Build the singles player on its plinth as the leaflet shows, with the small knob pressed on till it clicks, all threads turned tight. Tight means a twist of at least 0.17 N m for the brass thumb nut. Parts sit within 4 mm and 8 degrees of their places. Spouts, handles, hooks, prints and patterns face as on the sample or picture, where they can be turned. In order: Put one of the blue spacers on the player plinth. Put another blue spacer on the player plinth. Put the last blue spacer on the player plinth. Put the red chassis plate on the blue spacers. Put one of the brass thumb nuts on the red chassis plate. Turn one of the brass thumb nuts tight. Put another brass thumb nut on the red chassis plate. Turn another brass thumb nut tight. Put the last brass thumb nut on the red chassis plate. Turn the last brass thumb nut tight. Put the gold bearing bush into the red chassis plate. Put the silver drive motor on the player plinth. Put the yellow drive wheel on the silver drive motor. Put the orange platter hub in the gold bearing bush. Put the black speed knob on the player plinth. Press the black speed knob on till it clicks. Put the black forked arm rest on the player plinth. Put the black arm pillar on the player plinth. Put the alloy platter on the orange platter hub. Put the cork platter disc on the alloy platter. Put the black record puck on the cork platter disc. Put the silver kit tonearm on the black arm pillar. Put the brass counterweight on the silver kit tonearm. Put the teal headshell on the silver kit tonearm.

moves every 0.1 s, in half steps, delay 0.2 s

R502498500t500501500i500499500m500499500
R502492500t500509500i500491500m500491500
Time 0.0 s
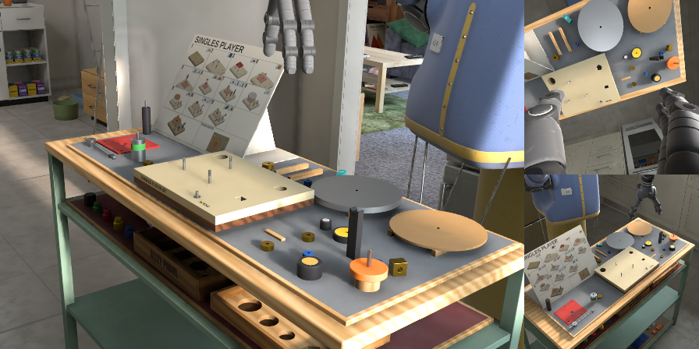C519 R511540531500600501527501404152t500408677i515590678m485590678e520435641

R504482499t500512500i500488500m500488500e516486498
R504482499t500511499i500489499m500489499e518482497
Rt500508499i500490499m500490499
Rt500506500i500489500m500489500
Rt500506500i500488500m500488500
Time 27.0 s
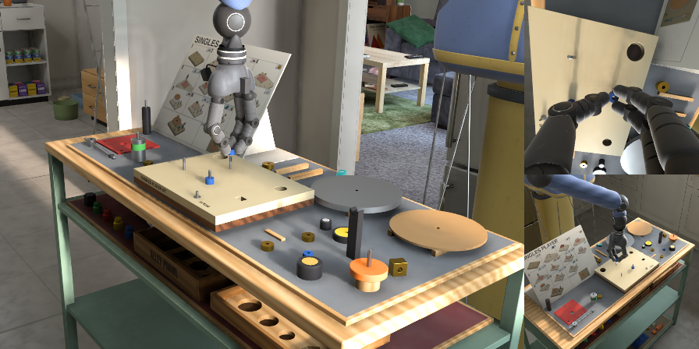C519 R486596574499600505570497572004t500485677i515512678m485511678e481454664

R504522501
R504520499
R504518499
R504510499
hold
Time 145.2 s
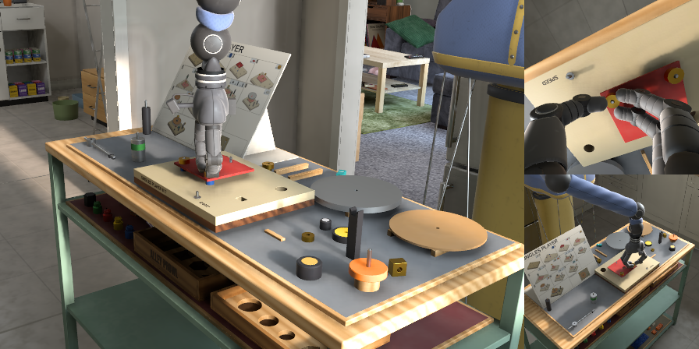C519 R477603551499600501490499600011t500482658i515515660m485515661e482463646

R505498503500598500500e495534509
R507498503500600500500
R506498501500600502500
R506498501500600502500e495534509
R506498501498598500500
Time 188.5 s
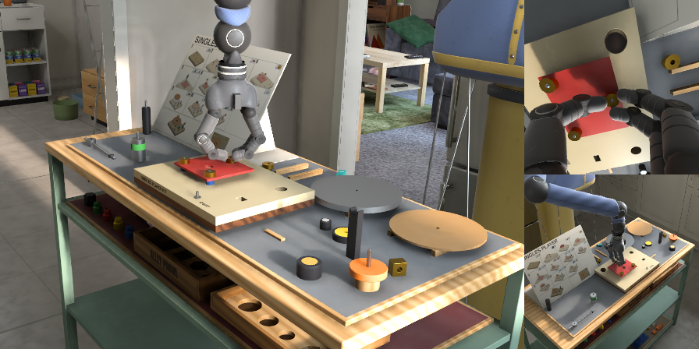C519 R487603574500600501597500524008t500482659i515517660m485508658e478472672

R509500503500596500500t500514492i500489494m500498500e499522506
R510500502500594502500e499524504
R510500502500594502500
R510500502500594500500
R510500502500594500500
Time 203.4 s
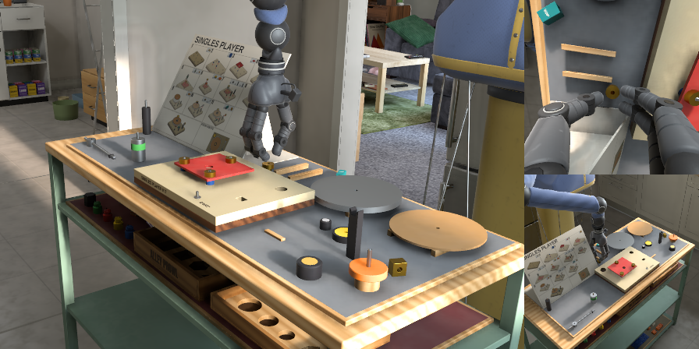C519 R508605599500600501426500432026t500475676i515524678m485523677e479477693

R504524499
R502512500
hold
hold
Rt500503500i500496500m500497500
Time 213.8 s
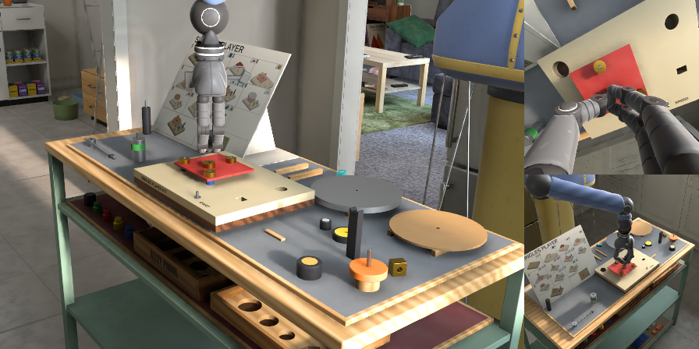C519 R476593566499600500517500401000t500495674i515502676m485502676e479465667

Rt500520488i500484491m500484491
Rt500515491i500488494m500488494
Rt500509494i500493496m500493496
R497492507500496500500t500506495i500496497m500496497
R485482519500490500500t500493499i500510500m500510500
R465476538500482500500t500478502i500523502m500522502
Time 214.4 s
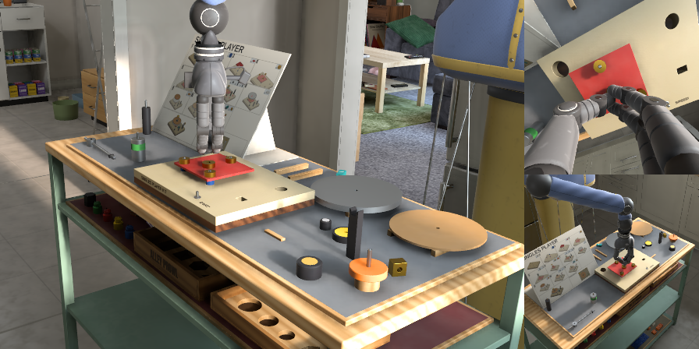C519 R476593566500600500517500401000t500494674i515502676m485502676e479465667

R446480559500472500500t500473503i500528503m500528503
R434488571500464500500t500480503e501490557
R431492575502462500500i500510501m500510501e502488552
R428492574502464500500t500498501i500503500m500503500e503490548
R430494573502464500500e503496546
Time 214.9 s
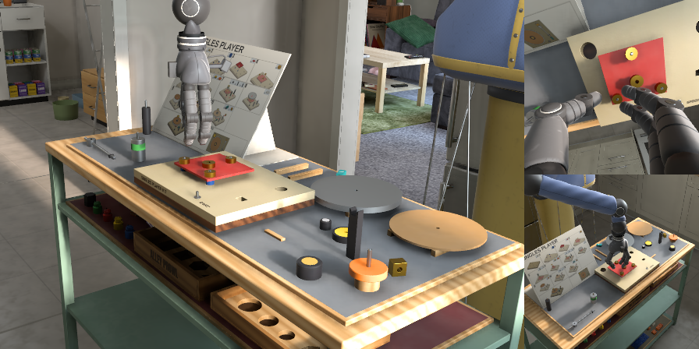C519 R464589578500600500537500407036t500469676i515528678m485528678e479462679

R432492573500464502500t500501500i500499500e504492542
R432490573500462502500m500499500
R430492573502462502500t500501500
R430494573502464502500t500501500i500499500e500524538
R438500568502466502500t500501500
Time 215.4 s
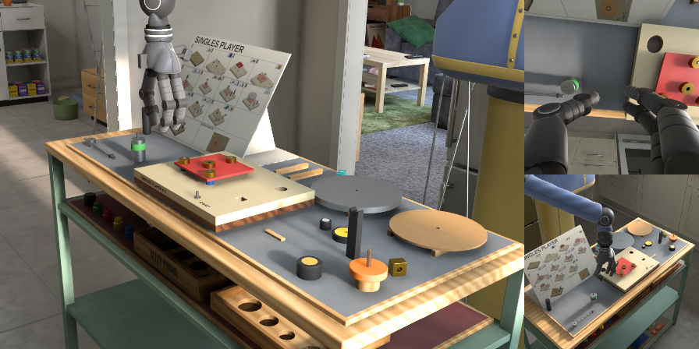C519 R446588597501600500564500423041t500468677i515531678m485531678e481458692

R450508556500472502500
R469512533500482502500
R486516516
R499514504
hold
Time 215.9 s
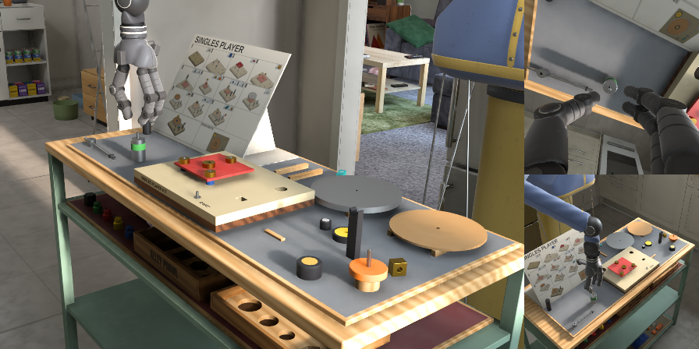C519 R429589614500600501584500446039t500469676i515530678m485530678e481462701

R504498499500498500500
hold
hold
hold
R504514501
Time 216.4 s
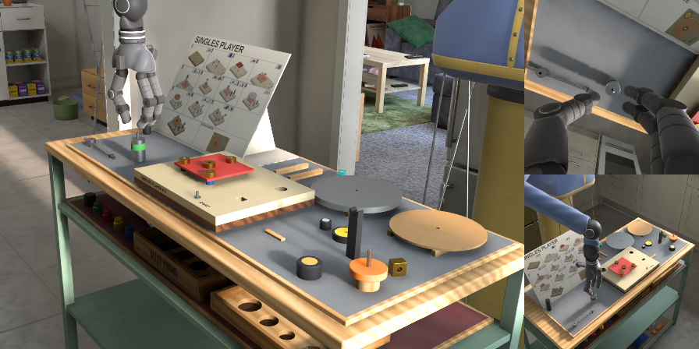C519 R428592615500600501586500448039t500469676i515530678m485530678e481463701

R504534501500502502500
R502548502
R502552502
R502538502e495542493
R504522499e496540501
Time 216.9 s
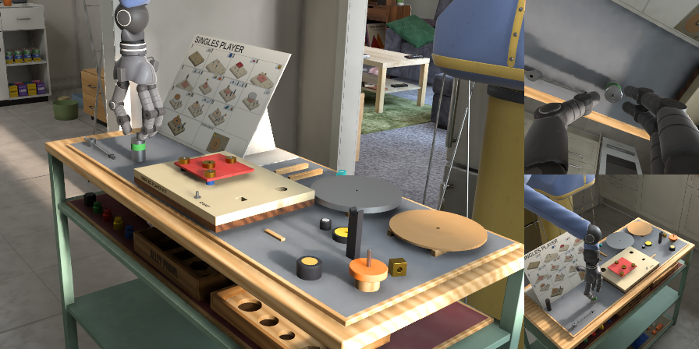C519 R428601616500600501585501448039t500469676i515530678m485530678e481467699

R504508499
hold
hold
hold
hold
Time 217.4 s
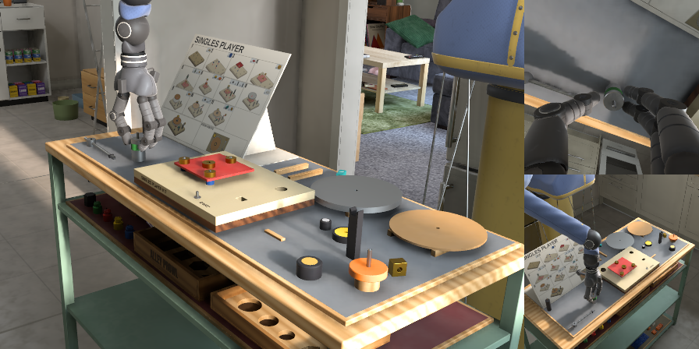C519 R428606616500600501585501448039t500469676i515530678m485530678e480473700

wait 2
Rt500505500i500495500m500494500
hold
Rt500505500i500495500m500494500
Rt500505500i500495500m500494500
Rt500505500i500495500m500499500
Rt500501500i500499500m500498499
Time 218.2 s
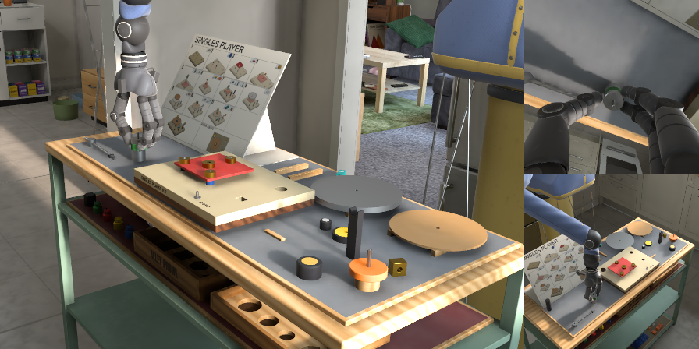C519 R428606616500600501585501448030t500473676i515526678m485525678e480473700

Rt500509497i500493498m500491497
Rt500518492i500485494m500483494
Rt500519492
Rt500519492i500485494m500484494
Ri500485495m500483494
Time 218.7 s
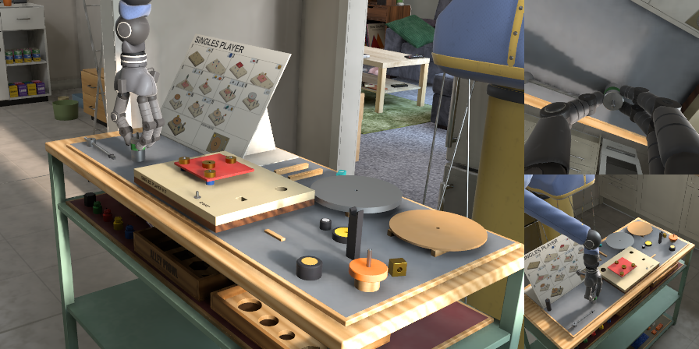C519 R428606616500600501585501448024t500476676i515522678m485522678e480473700

hold
R504488499
R506472499
R527458490500498500500
R557450473500494500500
R581450461500492500500
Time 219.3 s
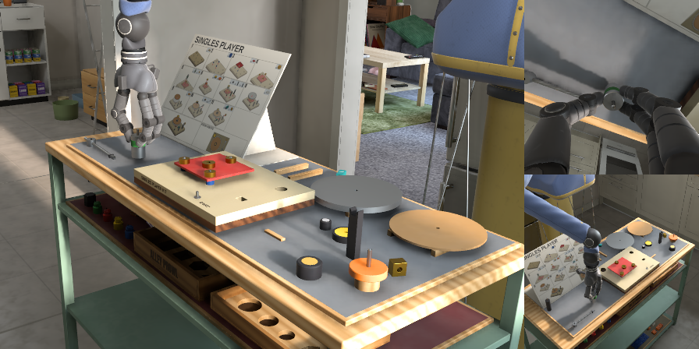C519 R428603616500600501585501448023t500477676i515522678m485522678e480472701

R595458457500492500500t500521491i500483494m500481493e501482492
R598466454502492500500t500524490i500481493m500479493e500480484
R600468454502492498500t500526489i500480492m500478492e499484478
R600468454500492498500
R598468454500492498500
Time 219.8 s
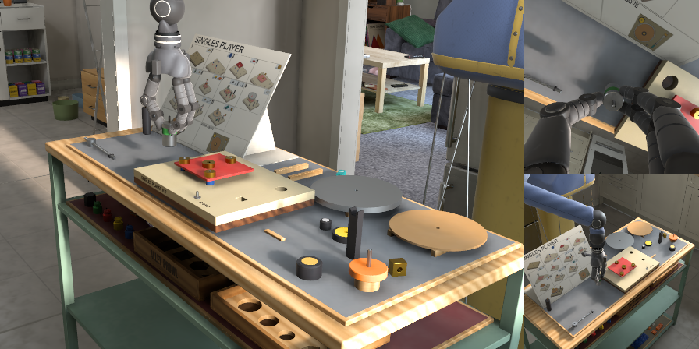C519 R451592605499600501589502454022t500477676i515522678m485522678e481466701

R595474457500492498500t500525489
R587486460500492498500e495496470
R564498470500494498500e496500472
R532510485e497508480
R512514496
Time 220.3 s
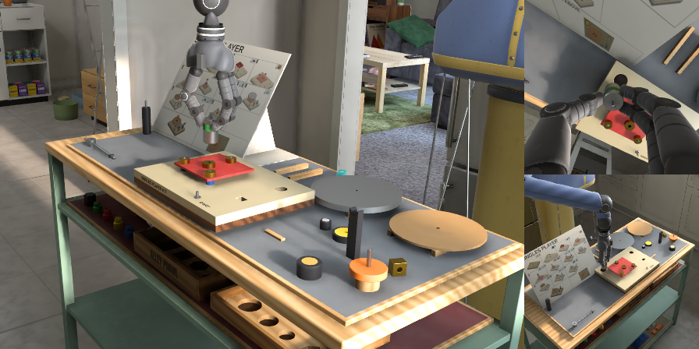C519 R475587594499600501592501461022t500477676i515522678m485522678e480463695

hold
hold
hold
R504496499
hold
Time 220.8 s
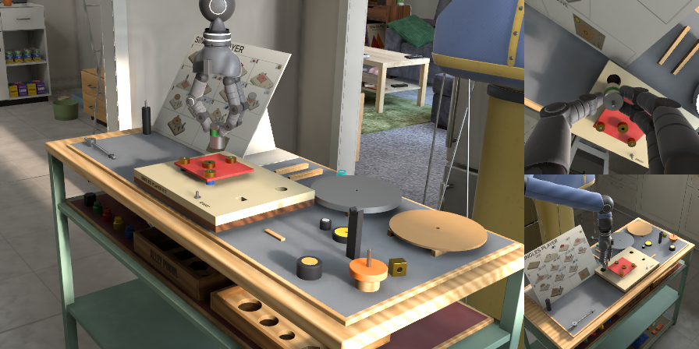C519 R478589593500600501592501461022t500477676i515522678m485522678e480464693

hold
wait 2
R508504511500500498500
R513512520499500496500
R511522517
R505528505
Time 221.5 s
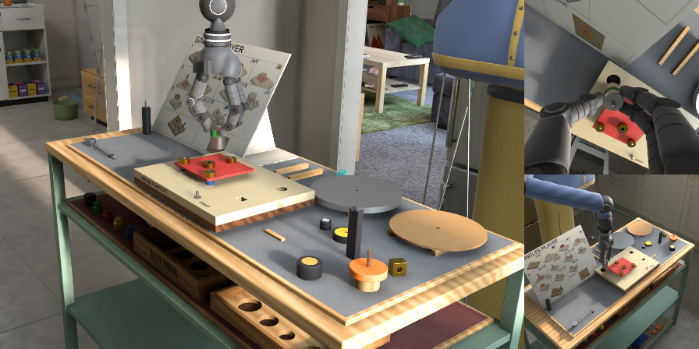C519 R478590594500600501592500461022t500477676i515522678m485522678e480464694

R502526500
R504514497
R504502499
hold
hold
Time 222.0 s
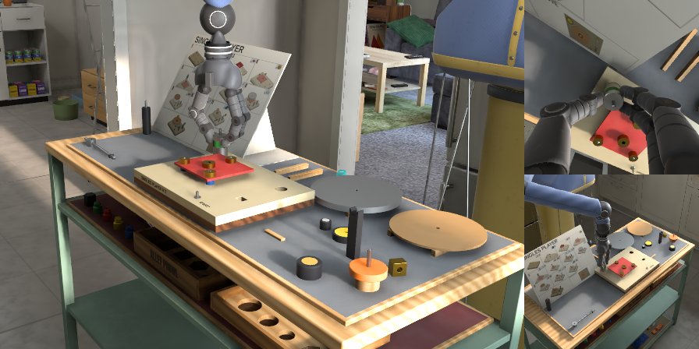C519 R479597596502600501592499461022t500477676i515522678m485522678e480468695

hold
hold
hold
R504504499
R504512499
R502514500
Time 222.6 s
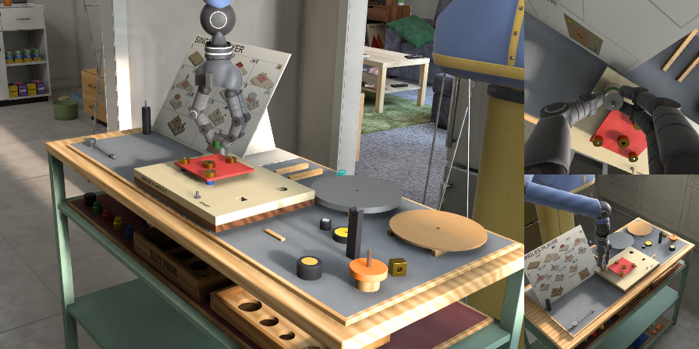C519 R479597596502600501592499461022t500477676i515522678m485522678e480468695

R502510500
R502504500
hold
hold
R502500500t500513495i500490496m500489496
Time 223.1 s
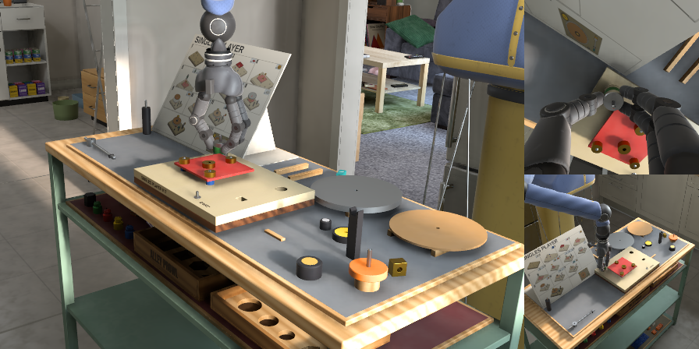C519 R479600596502600501592499461022t500477676i515522678m485522678e479470694

Rt500499500i500499500m500499500
Rt500499500i500501500m500501500
Rt500498500i500503500m500502500
Rt500497500i500504500m500504500
Rt500492500i500508500m500509500
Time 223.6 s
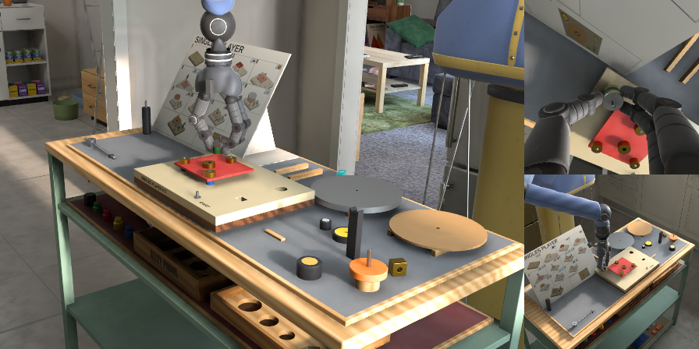C519 R479600596502600501592499461026t500475676i515523678m485524678e479470694

R504496499t500486500i500514500m500515499
Rt500489500i500511500m500511499
Rm500506500
hold
hold
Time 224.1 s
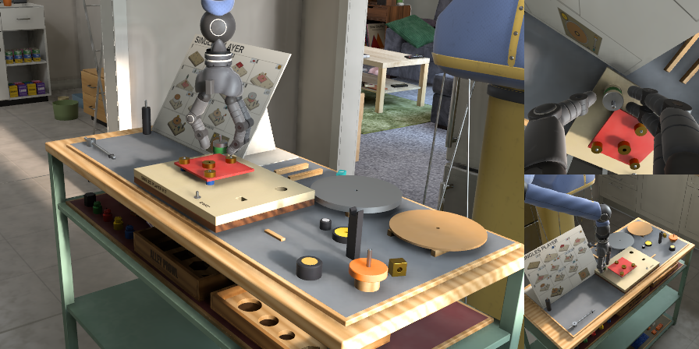C519 R479601596502600501592499461053t500462676i515537678m485537678e479470694

hold
R502484500e500492502
R504464499e503478504
R505438495
R513418490
R526426472500498500500
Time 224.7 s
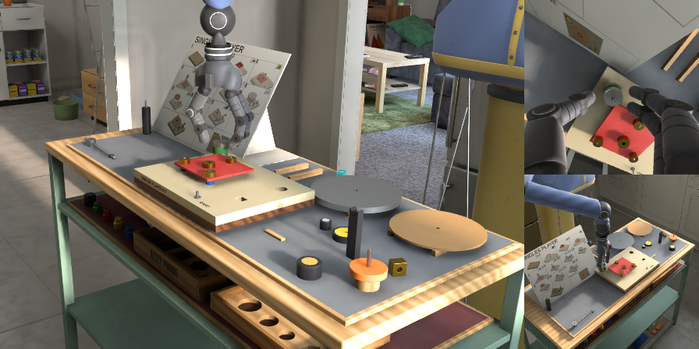C519 R479596596501600500592499461055t500461676i515538678m485538678e480468695

R546464444500496500500
R561494422502496500500e493494416
R565508413502496500500e495498402
R564510415500496500500e498504409
R564512419500496500500
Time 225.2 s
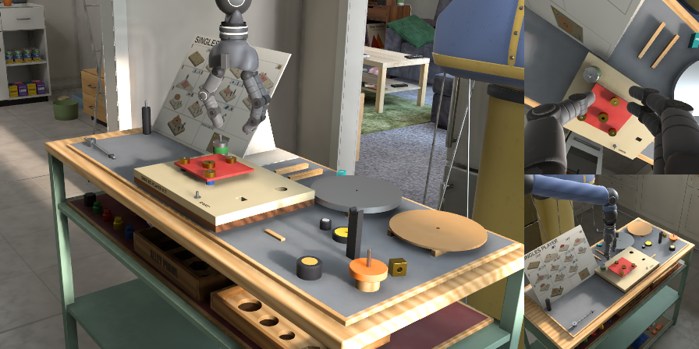C519 R489585582501600501593499463055t500461676i515538678m485538678e480461685

R565512421500496500500
R565512421500496500500
R566510417498496500500e510512409
R566512419498496500500e516510406
R566512419500496502500
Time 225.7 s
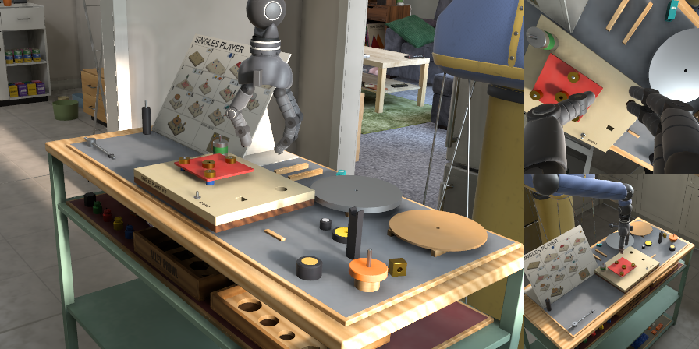C519 R506589560501600501594499467055t500461676i515538678m485538678e480464659

R564512419500496500500
R564510419498494500500
R562512420e529516411
R565512421498496500500e534514408
R566512419498496500500e537514411
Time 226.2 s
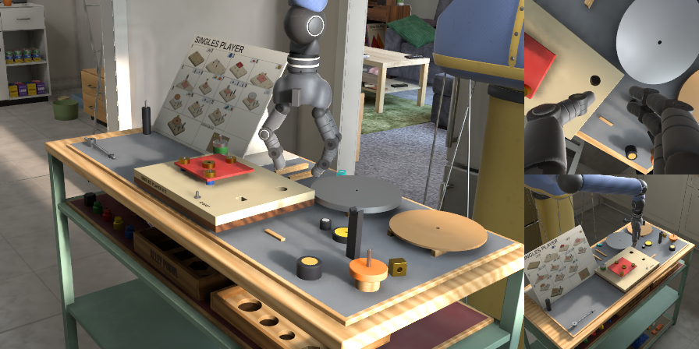C519 R523593538500600501596500471055t500461676i515538678m485538678e486467633

R564514419498496500500e539520415
R564518419500496500500
R551528436500496500500
R534544458
R517546481
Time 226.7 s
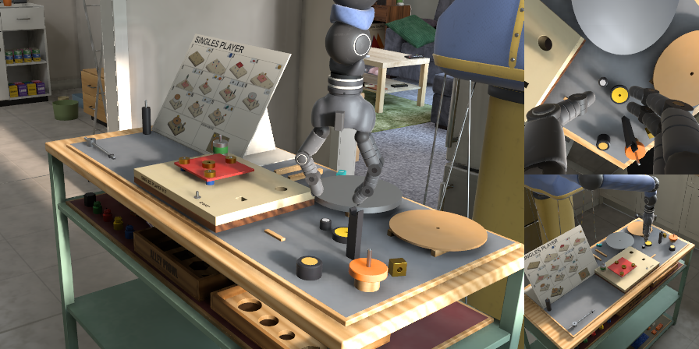C519 R540598516500600502597500475055t500461676i515538678m485538678e497471608

R507536495
R502518502
R502506502
hold
hold
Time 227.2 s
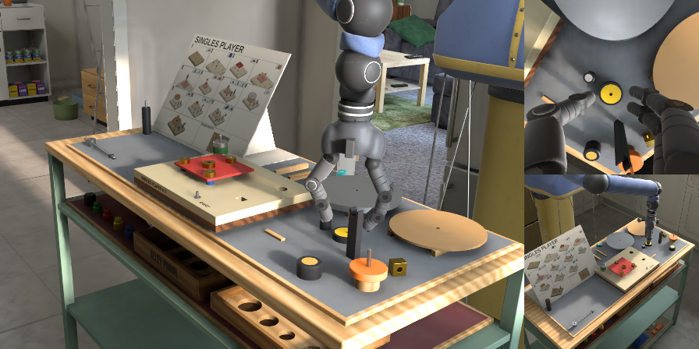C519 R543608512501600502597500475055t500461676i515538678m485538678e500478601

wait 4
R502498500
R500500500
hold
R502498502
hold
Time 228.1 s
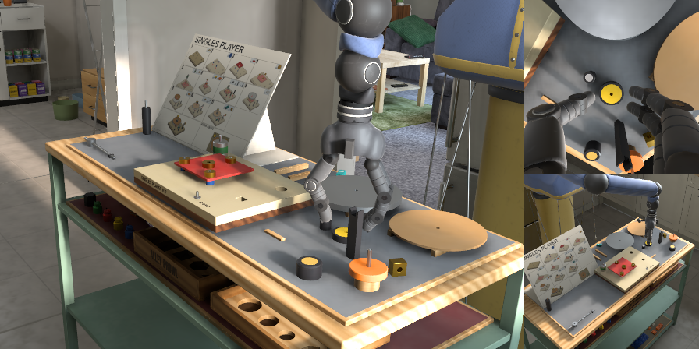C519 R543608512500600501597500475055t500461676i515538678m485538678e500478601

hold
R500512498
R497528496500500502500
R498530498
R502520498
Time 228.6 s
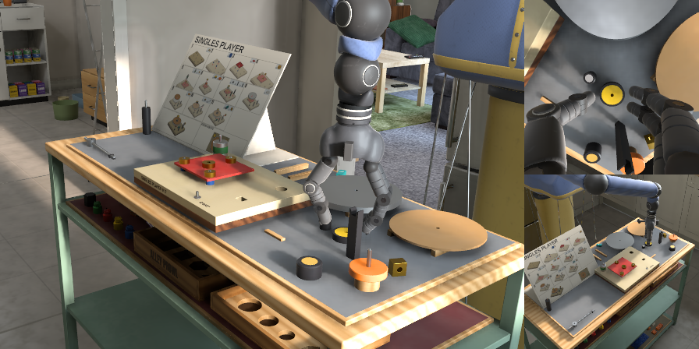C519 R542610512500600501597500475055t500461676i515538678m485538678e500479601

R504508499
hold
hold
Rt500503500i500496500m500496500
Rt500504500i500495500m500495500
Rt500504500i500495500
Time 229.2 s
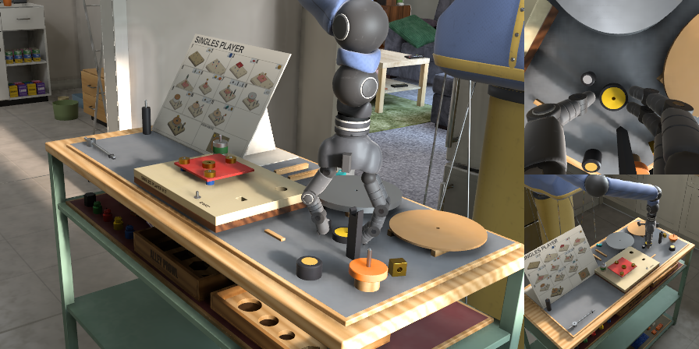C519 R542614511500600501597500475055t500461676i515538678m485538678e501483600

Rt500504500i500495500m500495500
Rt500504500i500495500m500495500
Rt500504500i500495500m500495500
Rt500499500i500501500m500495500
Ri500501500m500494500
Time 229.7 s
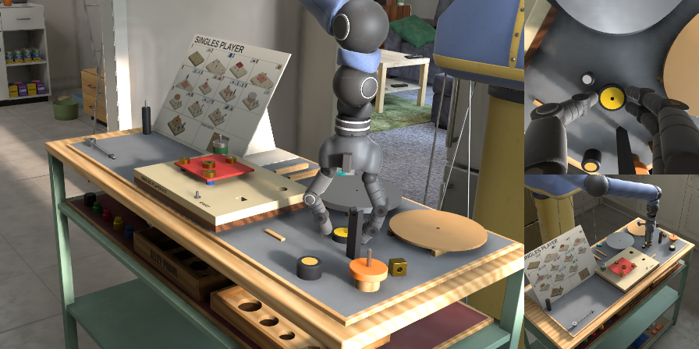C519 R542614511500600501597500475044t500466676i515532678m485534678e501483600

hold
Rm500494500
Rm500494499
Rm500493499
Rt500502500i500498500m500497499
Rt500507499i500494499m500494499
Rt500511498i500491498m500491498
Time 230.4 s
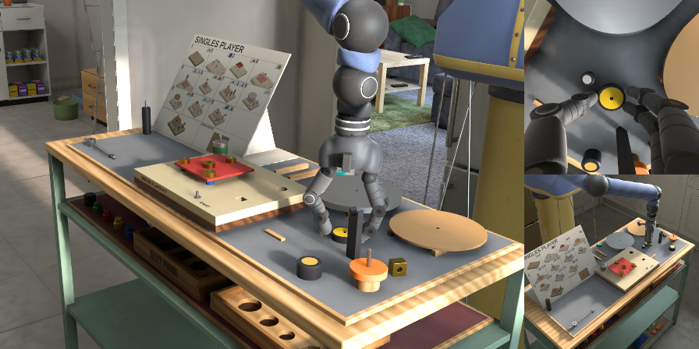C519 R542614511500600501597500475043t500465676i515531678m485530679e501483600

Rt500511497i500491498m500489497
Rt500512497i500491498m500488497
Rm500488497
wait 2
R502496500
R502484500e500488498
R502468502e498478502
R497440509e490462516
R489420520e483452531
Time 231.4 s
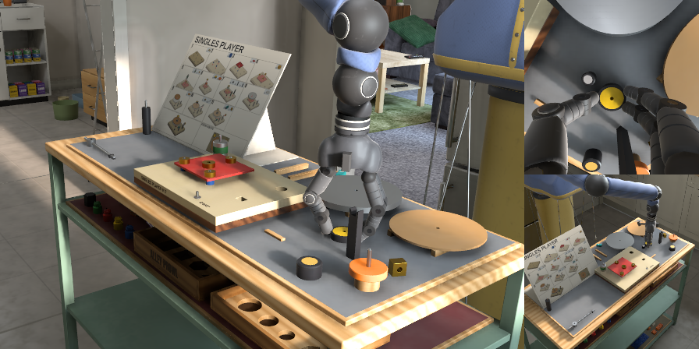C519 R542613512500600501597500475040t500467676i515529678m485529678e501481600

R468424539e472450553
R451444562
R441464576
R437476578
R438482580e461486591
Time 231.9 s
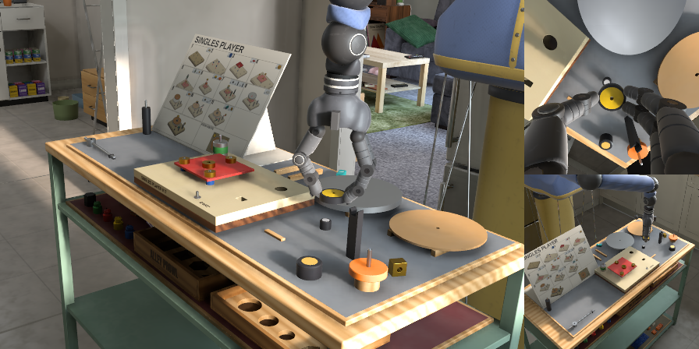C519 R535596520499600501597501475040t500467676i515529678m485529678e495469612

R438482580e467484588
R438482580e471482589
R438484580e474486593
R437482578e476490595
R436480581e480490594
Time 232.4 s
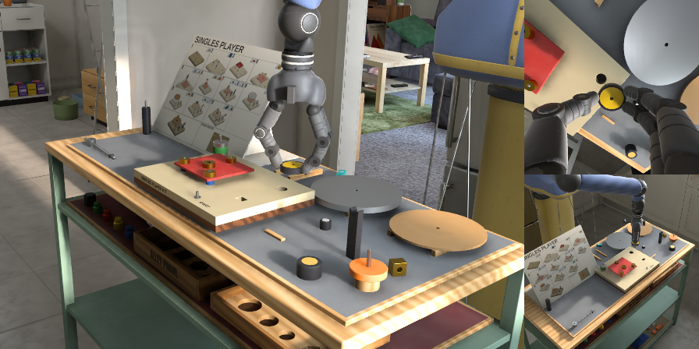C519 R517591542500600501597500475040t500467676i515529678m485529678e485464637

R438482582e484492594
R438482580e488492593
R437480578e492494590
R438480580e496490590
R438484580e498496589
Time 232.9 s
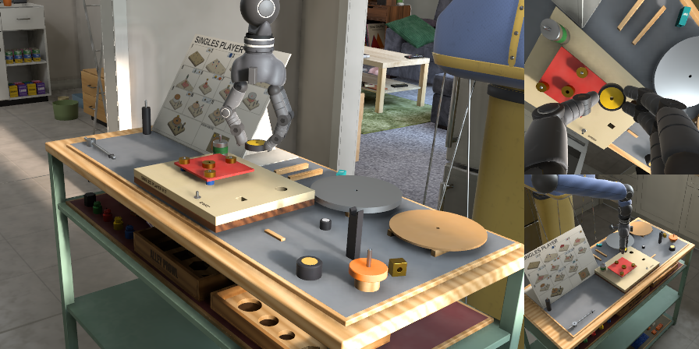C519 R499587565500600501597500475040t500467676i515529678m485529678e480461663

R439486578e501498583
R446494571e503500570
R456504557
R477512532
R492514511
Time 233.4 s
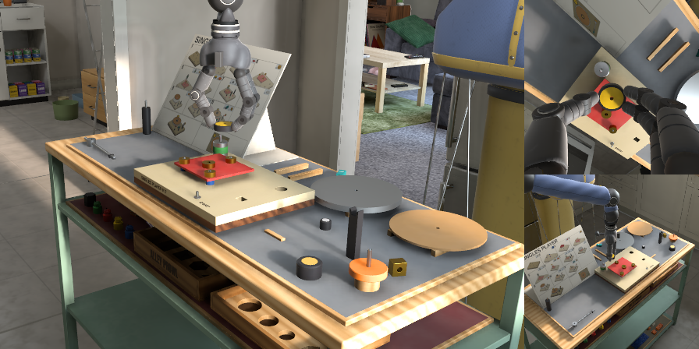C519 R481584586500600501597500475040t500467676i515529678m485529678e480459687

R500508500
R504500497
R504498499
hold
hold
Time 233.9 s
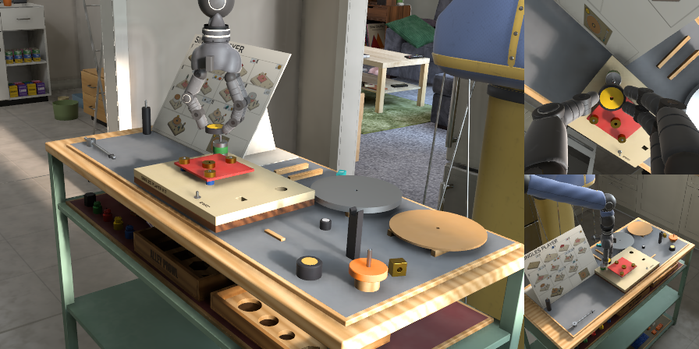C519 R478587590500600501597500475040t500467676i515529678m485529678e480461690

hold
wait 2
R504496499
R506496497
hold
hold
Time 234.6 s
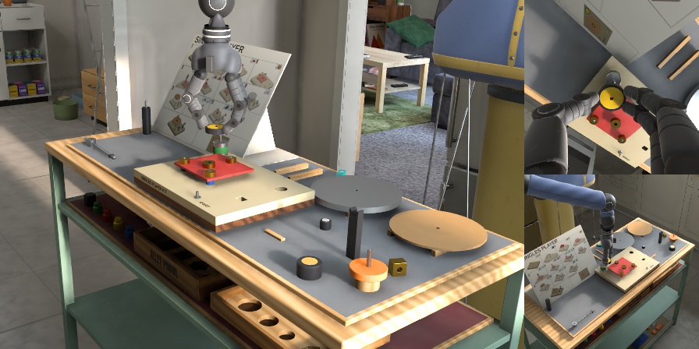C519 R478587590500600501597500475040t500467676i515529678m485529678e480461690

hold
R506500513498500500500
R510504525
R512508526498500498500
R511510521
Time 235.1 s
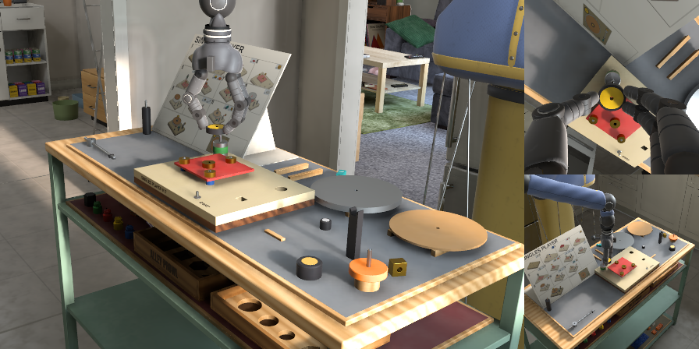C519 R478587591500600501597500475040t500467676i515529678m485529678e480461691

R508512511
R504510501
R502504498
R502502500
hold
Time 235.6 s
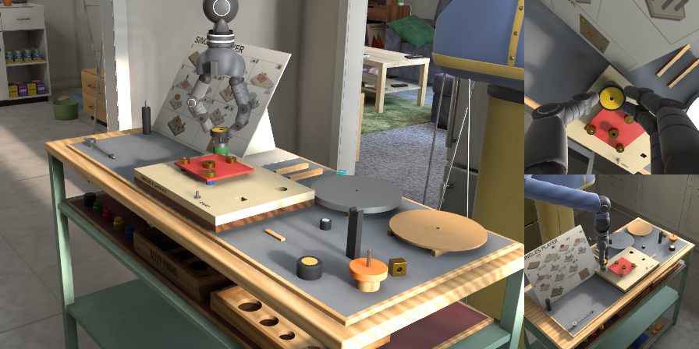C519 R480590595501600500597499475040t500467676i515529678m485529678e480464696

hold
Rt500506499i500496499m500495499
Rt500499500i500499500m500499500
Rt500498500i500501500m500501500
Rt500497500i500503500m500503500
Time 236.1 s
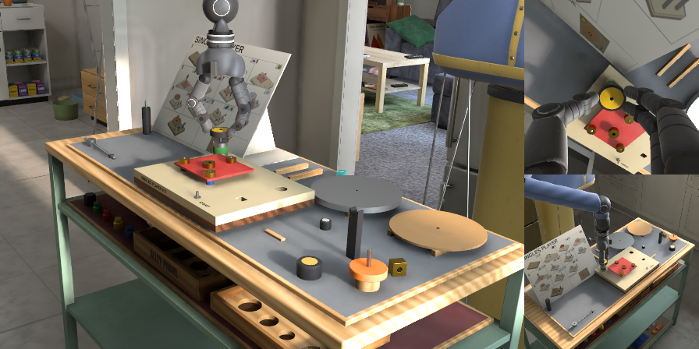C519 R480590595501600500597499475040t500467676i515529678m485529678e480464696

Rt500497500i500504500m500504500
Rt500495500i500508500m500508500
Rt500497500i500506500
hold
hold
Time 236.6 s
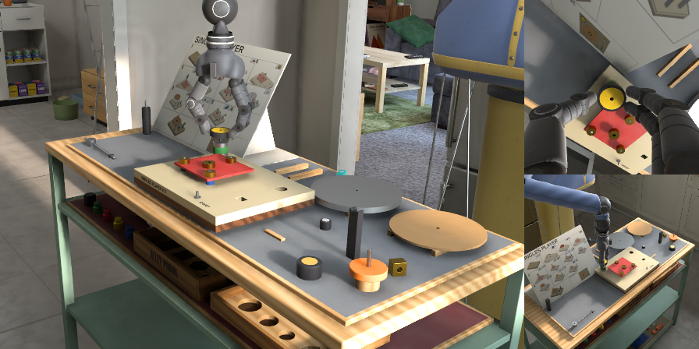C519 R480591595501600500597499475050t500462676i515534678m485534679e480464696

R502496500
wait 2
R504492499
R504482499m500499500
R502476500
R502476500e501488508
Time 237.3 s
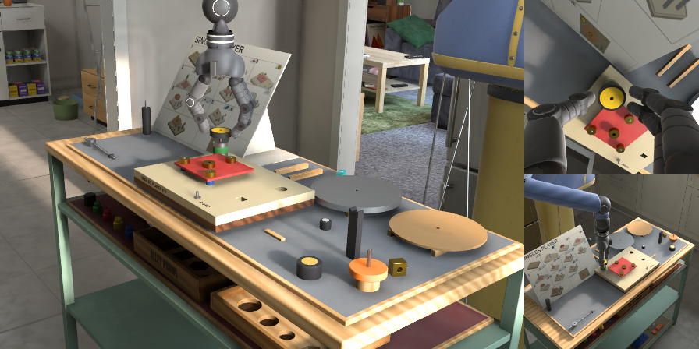C519 R480590595501600500597499475055t500461676i515538678m485539679e480464696

R504482499e501490506
hold
hold
hold
Rt500504500i500496500m500495500
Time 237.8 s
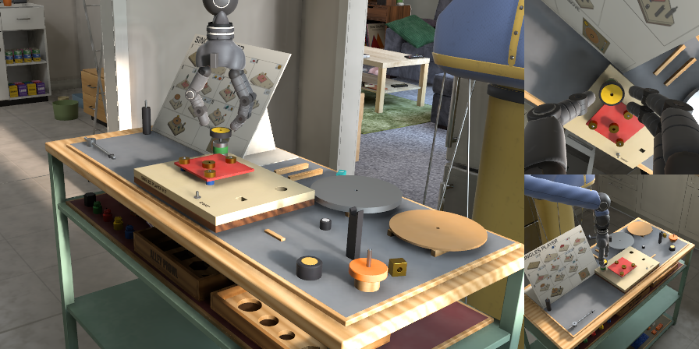C519 R480586595501600500597499475055t500461676i515538678m485538679e481461697

Rt500512500i500488500m500487500
Rt500512500i500488500m500487500
Rt500512500i500488500m500487500
Rt500512500i500488500m500487499
Rt500510500i500489500m500494499
Rt500505500i500494500m500494500
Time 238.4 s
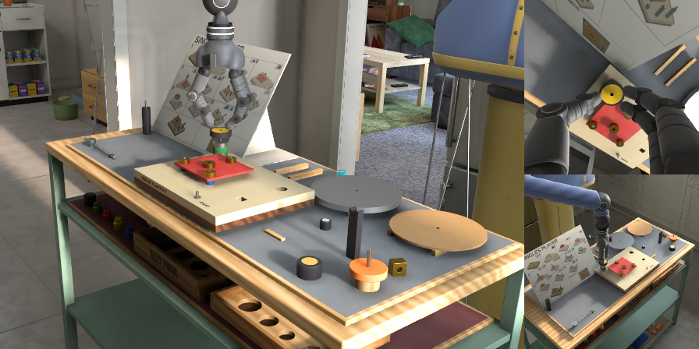C519 R480586595501600500597499475030t500473677i515526678m485525679e481461697

Rt500502499i500498499m500497499
Rt500508497i500494498m500492498
Rt500502499i500497499m500498499
Rt500506498i500495498m500496498
Rt500497502i500502501m500503501
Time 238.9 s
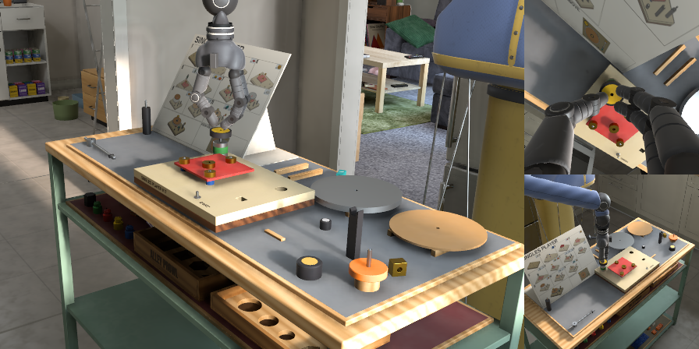C519 R480586595501600500597499475008t500484675i515515677m485514677e481461697

hold
Rm500503502
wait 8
R502498500
R502506500
R502516500
R504520499
